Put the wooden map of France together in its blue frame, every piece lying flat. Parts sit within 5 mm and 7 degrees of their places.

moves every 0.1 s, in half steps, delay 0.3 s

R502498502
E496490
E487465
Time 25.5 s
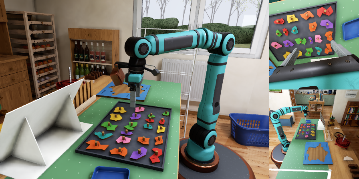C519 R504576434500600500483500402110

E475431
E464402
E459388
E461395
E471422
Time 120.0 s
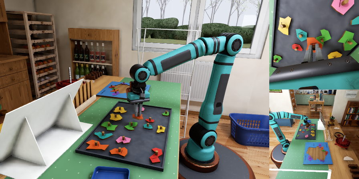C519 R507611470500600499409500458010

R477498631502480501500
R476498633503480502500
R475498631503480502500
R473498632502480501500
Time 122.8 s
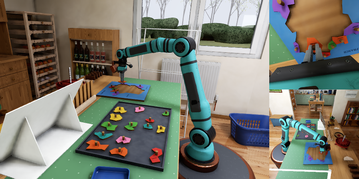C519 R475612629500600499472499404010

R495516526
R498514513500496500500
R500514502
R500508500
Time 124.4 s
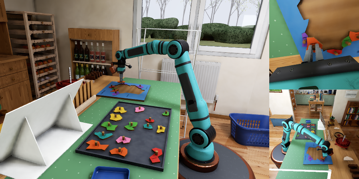C519 R473616642500600500482500402010

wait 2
R502508498
R502516498
R502524498
R500522498
R500516498
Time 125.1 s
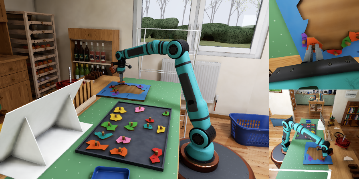C519 R473617642500600500482500402010

R502512498
R502508498
R502508500
R502508500
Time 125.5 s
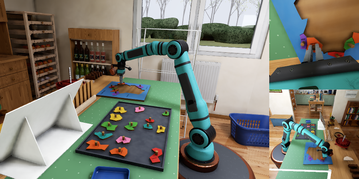C519 R472622642500600500482500402010

R500506502
hold
R500500500
hold
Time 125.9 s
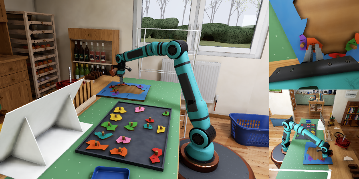C519 R472624642500600500482500402010

hold
hold
R502498500500500500514
hold
hold
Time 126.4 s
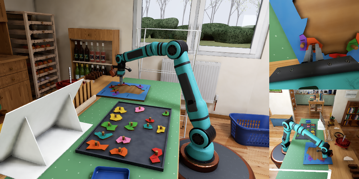C519 R472624642500600500482500402010

hold
R502492498
R502488498
R501476496
R503462493500498500500
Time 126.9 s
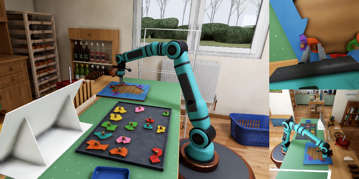C519 R472624642500600500482500402024

R509452484500492500500
R519448468500486500500
R530454448500476500500
R544462425500470500500
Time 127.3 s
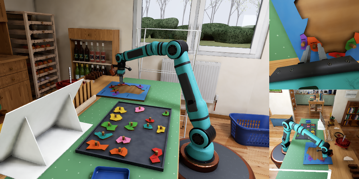C519 R472621642500600500483500402024

R557470406500464500500
R565478391500462500500
R568486384500462500500
R570494380500462500500
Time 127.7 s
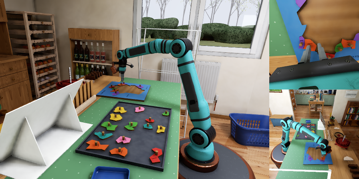C519 R477614635500600500495500400024

R571496380500462500500
R571496381498462500500
R571496379498462500500
R570498381498462499500
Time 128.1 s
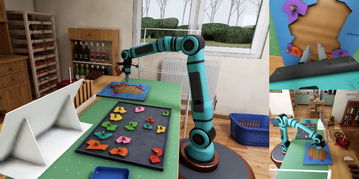C519 R488611615500600500518500402024

R571498379500462500500
R570498380500462500500
R571496379500462500500
R570496381500462500500
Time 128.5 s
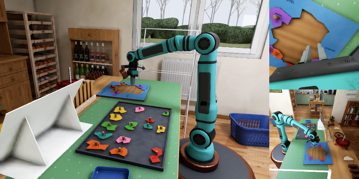C519 R500611594500600500540500409024

R570496381498462499500
R571498380498462499500
R570498381498462499500
R570498381500462500500
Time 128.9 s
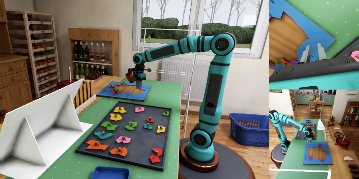C519 R512611574500600501560501420024

R570498381499462501500
R570498380497462500500
R570496382497460500500
R569496382499460498500
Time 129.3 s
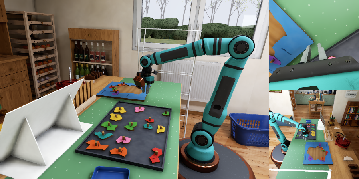C519 R524611553500600501577500437024

R571496380500462500500
R572498381498462501500
R567500389497462499500
R559502401497462499500
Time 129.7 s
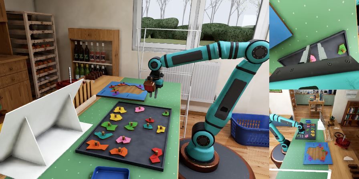C519 R537611532500600501590500457024

R546506419498466499500
R536510437498472500500
R524514458498478500500
R513516474
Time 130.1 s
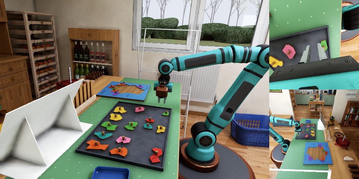C519 R548612513500600501598500479024

R507516485498494500500
R502514494
R502510498
hold
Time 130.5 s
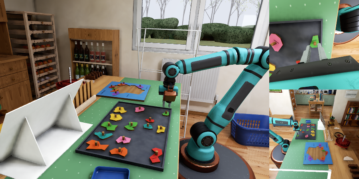C519 R553614504500600501600500494024

hold
hold
hold
hold
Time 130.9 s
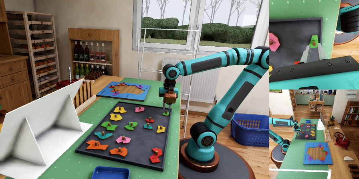C519 R554616503500600500600500494024

R500500500
R498500500
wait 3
R500512500
R500524500
R502534500
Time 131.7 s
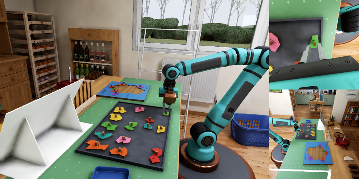C519 R553616503500600500600500494024

R502532500
R502528500
R500520500
R500512500
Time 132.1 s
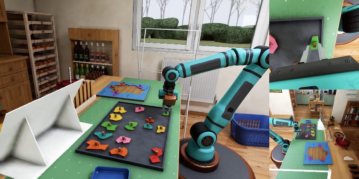C519 R553621503500600500600500494024

hold
hold
hold
R500498500500500500476
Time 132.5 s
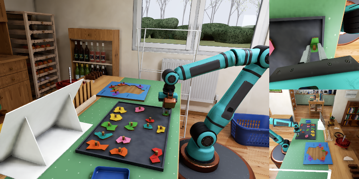C519 R553624503500600500600500494024

hold
hold
hold
R502498500
R502494500
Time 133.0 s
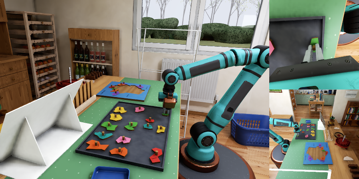C519 R553624503500600500600500494010

R502486500
R498470502
R496458508500504500500
R489452523500512500500
R482456539500522500500
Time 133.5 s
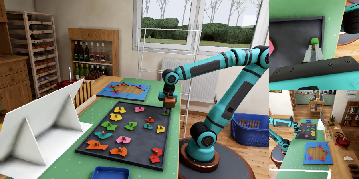C519 R554623503500600500600500494010

R467462563500530500500
R458470586502536500500
R447478604502540500500
R443486618502542500500
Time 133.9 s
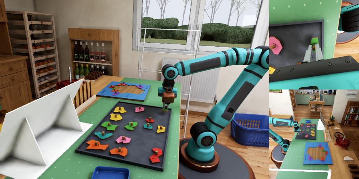C519 R552616507499600500599500488010

R438494624502542499500
R438498627502542499500
R438500628502542499500
R437498627503544501500
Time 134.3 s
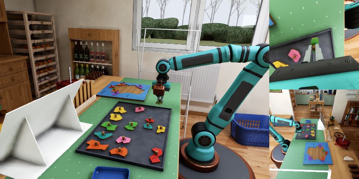C519 R544612523500600499594500466010

R438500626503542501500
R439500626503542500500
R439500626503542500500
R439498626503542500500
